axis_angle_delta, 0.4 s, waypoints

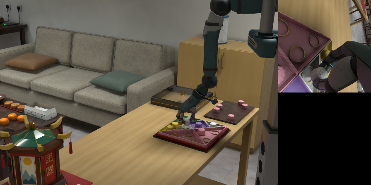R 121 460 69, 33 -3 -94, -33 93 -14, 26, tips 16 26 124, 21 67 126, 4 67 126. Base. Camera -1663 601 834, 94 5 -33, 6 -100 1

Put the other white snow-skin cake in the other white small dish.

position: 0.0 0.0 -1.1; rotation: 0.45 0.86 -0.24 0.2; gripper: 2.4; thumb: 0.0 0.1 0.0; index: 0.0 0.0 0.0; middle: 0.0 0.0 0.0
base: 0.0 0.0 0.0
